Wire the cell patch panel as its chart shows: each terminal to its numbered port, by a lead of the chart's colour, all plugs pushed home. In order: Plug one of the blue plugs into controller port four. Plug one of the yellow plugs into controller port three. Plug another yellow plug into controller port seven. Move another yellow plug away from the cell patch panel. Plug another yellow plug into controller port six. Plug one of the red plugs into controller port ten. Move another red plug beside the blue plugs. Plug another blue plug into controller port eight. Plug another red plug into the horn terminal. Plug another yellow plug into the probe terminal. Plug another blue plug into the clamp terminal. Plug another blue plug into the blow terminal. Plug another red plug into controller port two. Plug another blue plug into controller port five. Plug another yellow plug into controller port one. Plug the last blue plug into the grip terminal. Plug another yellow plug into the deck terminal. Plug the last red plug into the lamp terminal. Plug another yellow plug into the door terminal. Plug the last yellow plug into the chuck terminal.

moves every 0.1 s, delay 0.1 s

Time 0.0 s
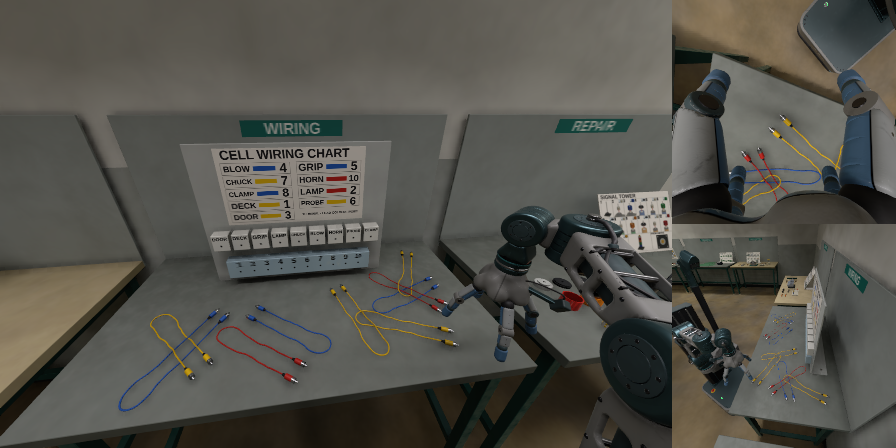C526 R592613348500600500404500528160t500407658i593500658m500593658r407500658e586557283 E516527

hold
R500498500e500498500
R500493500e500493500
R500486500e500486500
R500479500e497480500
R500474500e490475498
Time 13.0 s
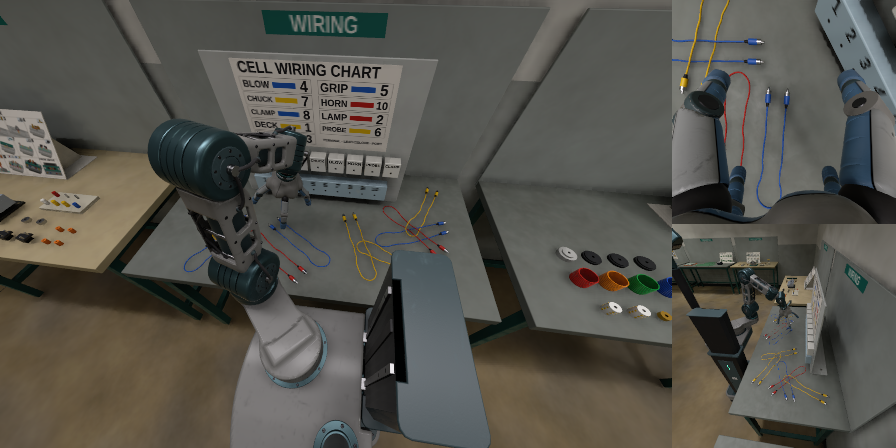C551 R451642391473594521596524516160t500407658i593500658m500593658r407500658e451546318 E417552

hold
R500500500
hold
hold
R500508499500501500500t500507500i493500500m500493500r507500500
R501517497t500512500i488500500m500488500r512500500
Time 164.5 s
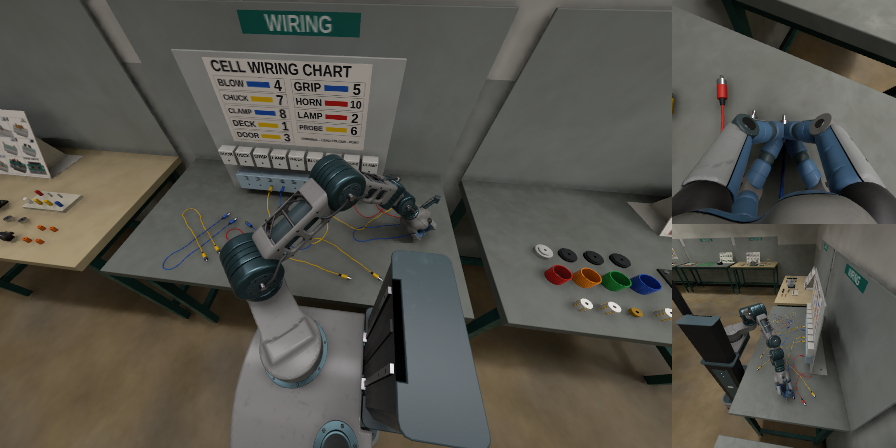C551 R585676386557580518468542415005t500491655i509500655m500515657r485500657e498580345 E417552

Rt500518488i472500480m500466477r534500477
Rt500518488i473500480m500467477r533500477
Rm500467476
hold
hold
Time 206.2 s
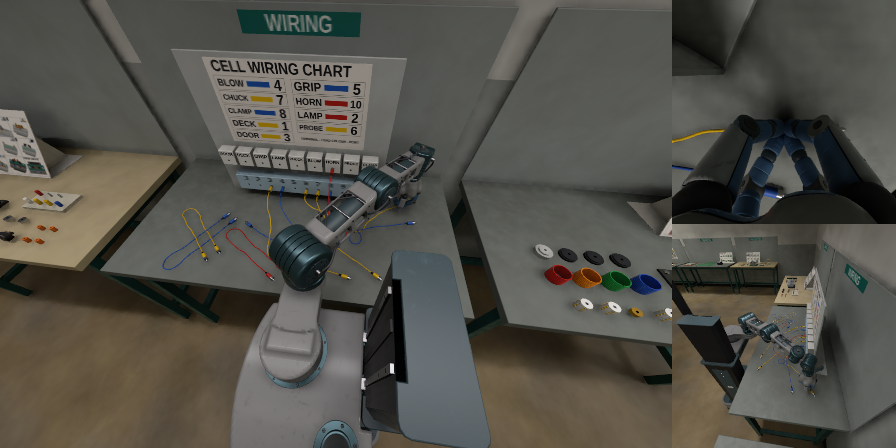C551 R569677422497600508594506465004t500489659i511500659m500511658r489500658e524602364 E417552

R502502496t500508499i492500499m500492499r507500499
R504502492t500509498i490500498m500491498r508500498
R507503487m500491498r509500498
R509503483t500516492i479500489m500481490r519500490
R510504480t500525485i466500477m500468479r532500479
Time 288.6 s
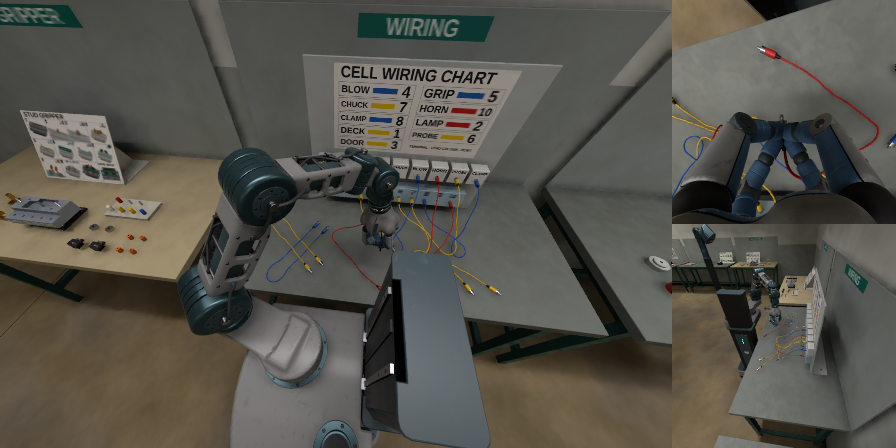C551 R532648353514599496464508593004t500490654i508500653m500514656r485500656e467559319 E417552

R488496523508540504500
R487497523506540504500
R488498523506540503500
R488499523505540502500
R488499523506541502500
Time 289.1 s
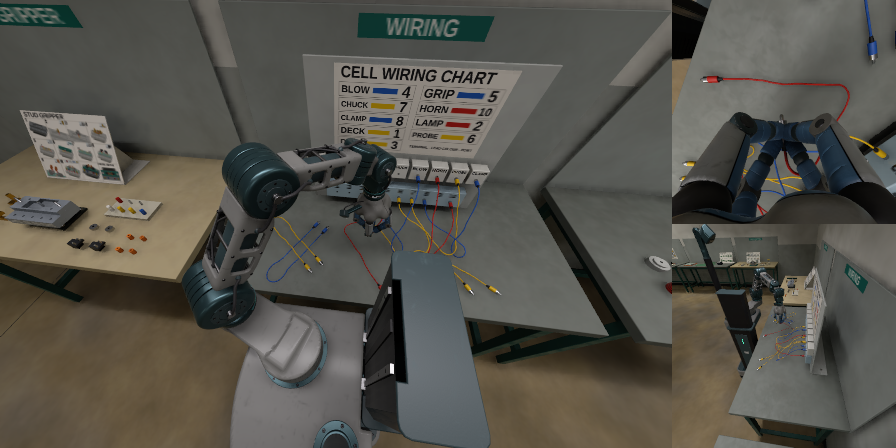C551 R526646365507600502535496594004t500490654i508500653m500514656r485500656e467559322 E417552

R488500524507541502500
R489501524507540502500
R488502524508540502500
R488503525510540502500
R487504525512539502500
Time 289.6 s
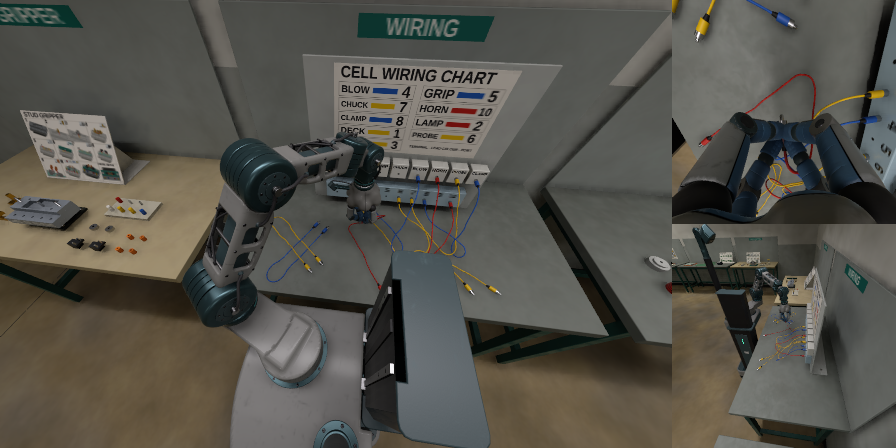C551 R520646378507599508589490545004t500490654i508500653m500514656r485500656e465559325 E417552

R488505524514539503500
R489506525516538505500
R490507525518537507500
R490509525520535509500
R490510525521533510500
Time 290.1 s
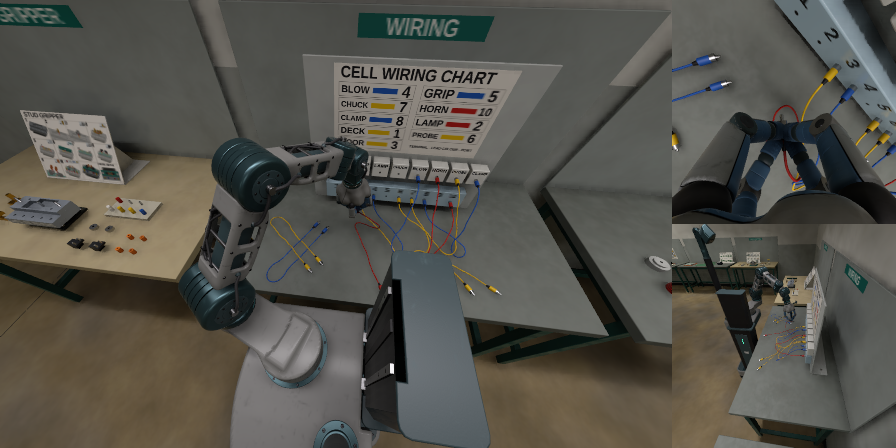C551 R514649392511596526597495476004t500490654i508500653m500514656r485500656e463558325 E417552

R492513526522531512500
R493515527522529513500
R495517525520524513500
R496517523517518511500
R498516518512512508500
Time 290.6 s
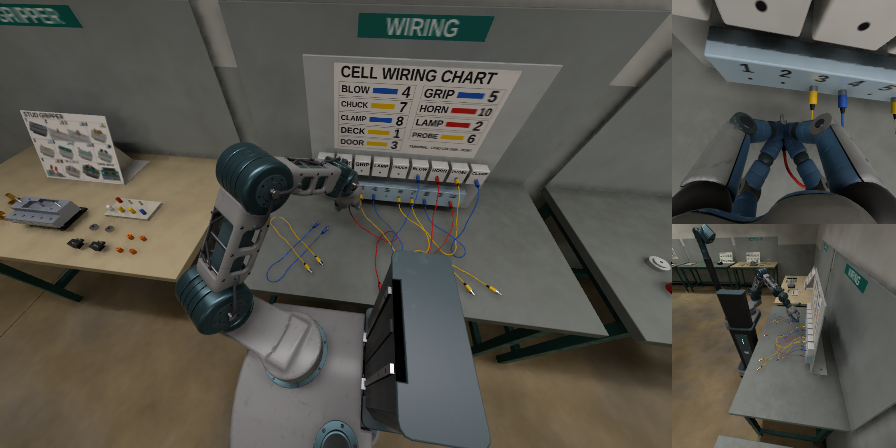C551 R510656406513584553569530434004t500490654i508500653m500514656r485500656e464561325 E417552

R500513514508507505500
R501508507504503502500
hold
hold
hold
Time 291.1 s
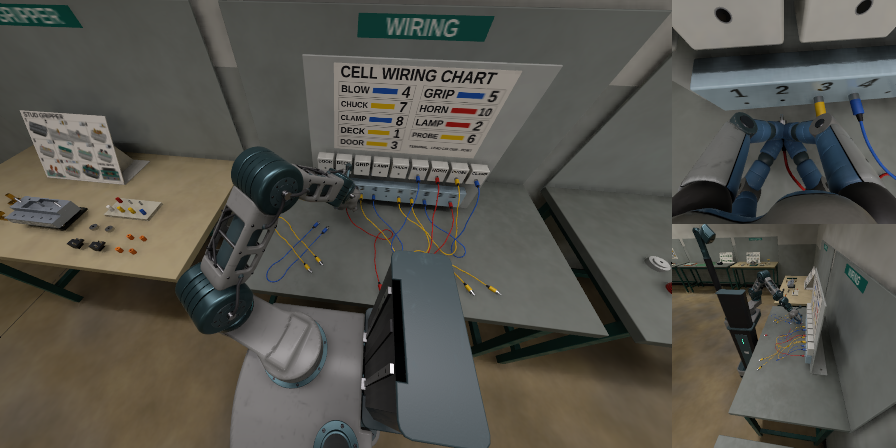C551 R509661412514578561557544431004t500490654i508500653m500514656r485500656e467565329 E417552

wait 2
R500500500
R501500502
R503500507
R504501511501500500500
R504501510e503507505
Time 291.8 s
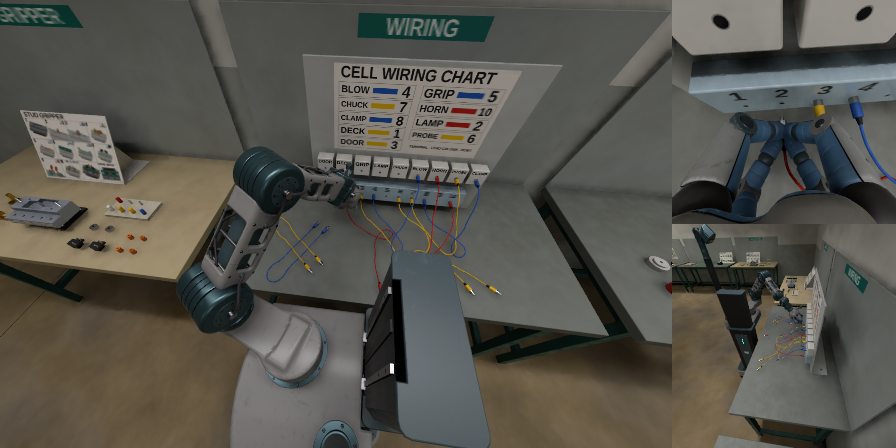C551 R510661414514578561557544431004t500490654i508500653m500514656r485500656e468565330 E417552

R501500508e500506502
R500500506
R500499506
R501498506
R500495506
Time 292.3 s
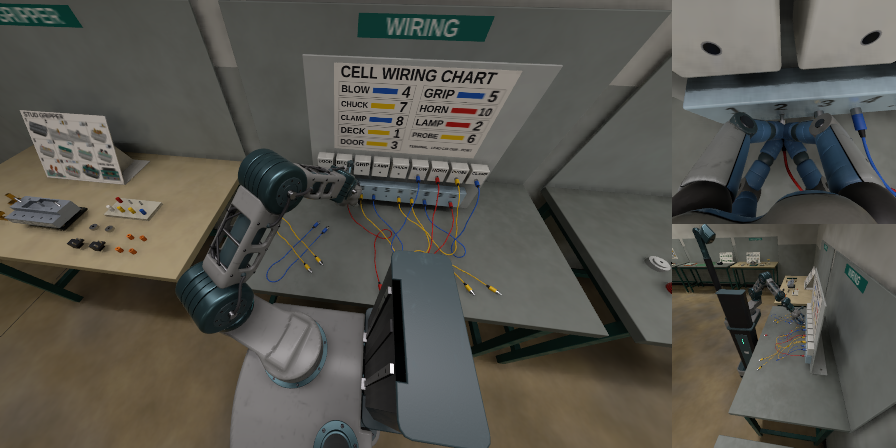C551 R511661418513578562557545431004t500490654i508500653m500514656r485500656e468568332 E417552

R501495507
R501496508
R501497509501500500500
R501497510
hold
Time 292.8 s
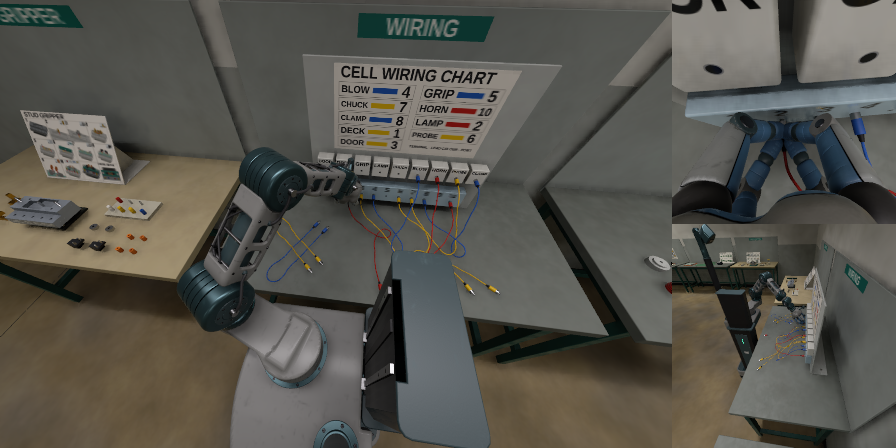C551 R511660420513578561557544431004t500490654i508500653m500514656r484500656e468568333 E417552

hold
R500499505
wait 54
R500499502501500500500
R500500500
R500500499t500510494i484500489m500477485r523500486
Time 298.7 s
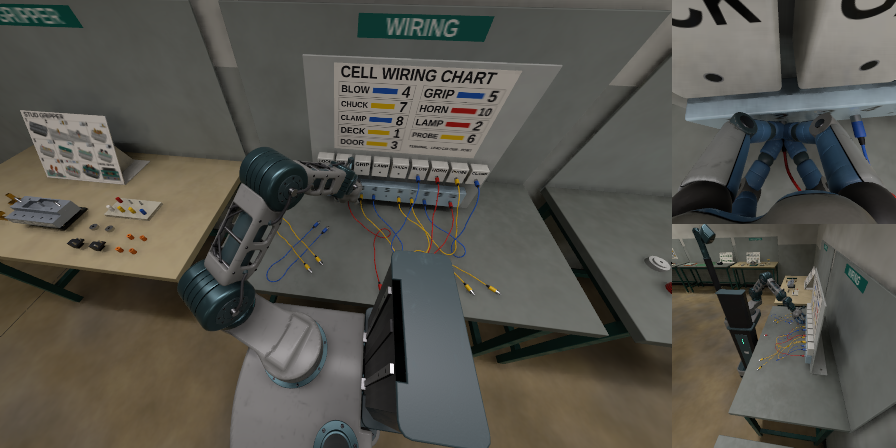C551 R511660420513578561557544430004t500490654i508500653m500514656r484500656e469568334 E417552

R500500499500500500500t500498500i500500499m500493496r508500496
Rt500490503i511500504m500505501r497500501
Ri512500504m500507502r495500502
Rt500493503m500507502r494500502
R500500499t500493501i508500501m500510501r492500501
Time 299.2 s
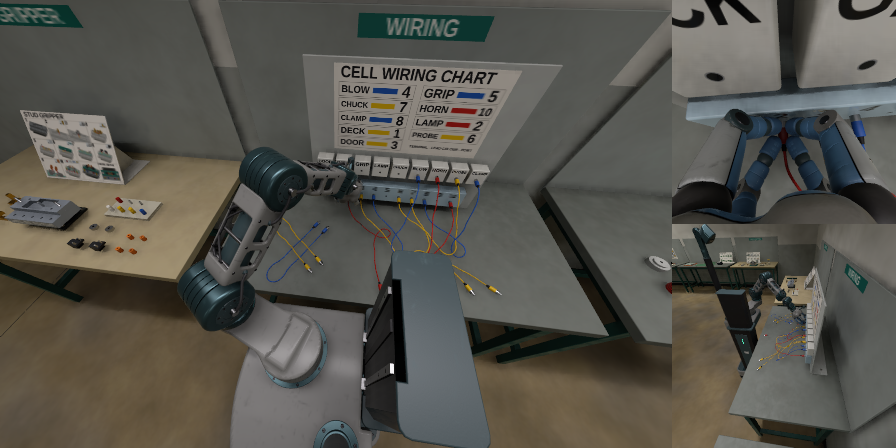C551 R511660420513578561557544431016t500483656i517500657m500518657r482500657e469568333 E417552

R499494496t500492501m500506500r492500501
R497487491t500491501i504500500
R495483485r499500500
R492482479499502501500t500499500
R483478470496504502500t500502500m500499500
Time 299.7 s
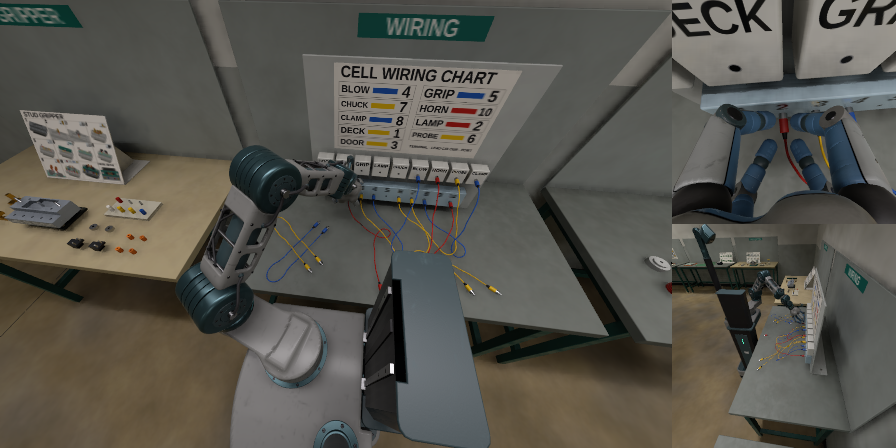C551 R510655415513578561556544430033t500473658i524500657m500525657r474500658e466564329 E417552

R472476461494507503500t500506500i495500500m500494500r507500500
R461481458492510504500t500512500m500490500r511500500
R454490460490511505500t500508500i495500500m500495500r506500500
R451500463489513505500t500505500i495500500m500495500r506500499
R450507466489514505500t500502500i495500500m500497500
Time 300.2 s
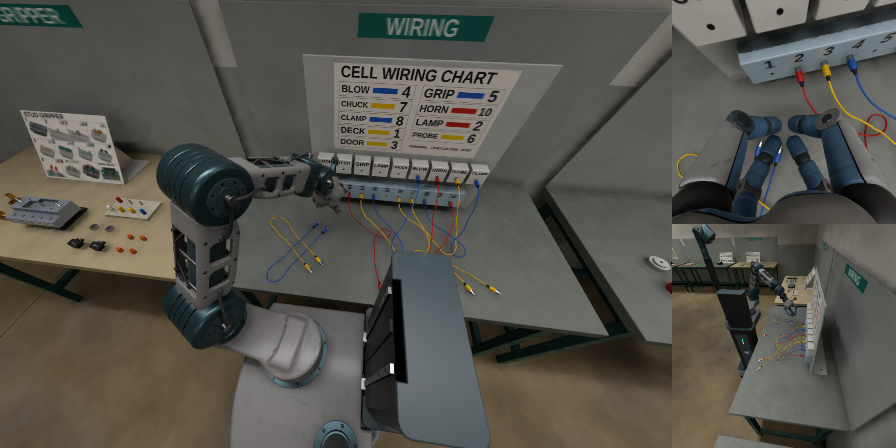C551 R492647395516586549542539418015t500483658i519500657m500518658r482500658e451553313 E417552

R450517469490514504500t500503499i496500498m500495498r506500498
R452525473490513503500t500510495i487500493m500486493r514500493
R462532479491511502500t500501500i499500500m500499500r500500501
R474534486493508501500t500498501
R486530493496505501500m500503502
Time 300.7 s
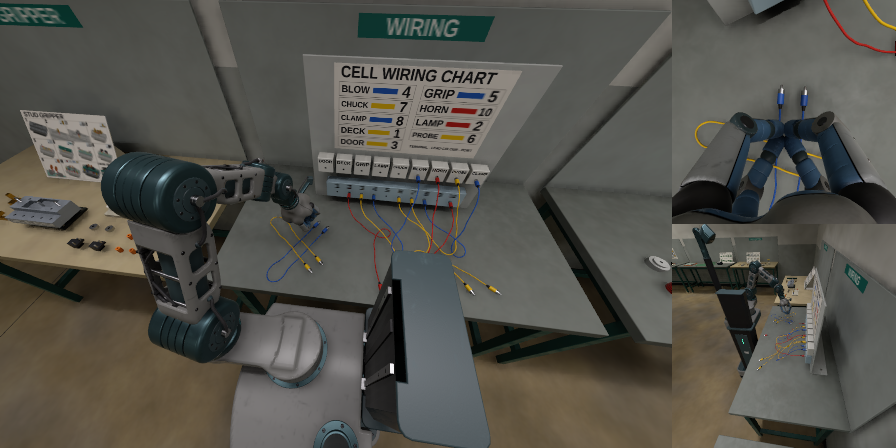C551 R470658381520593531520527406006t500487657i513500656m500513656r488500657e440551308 E417552

R493522497i501500501
R497512499r499500500
R499504500500500500500
hold
hold
R505497507504500497500
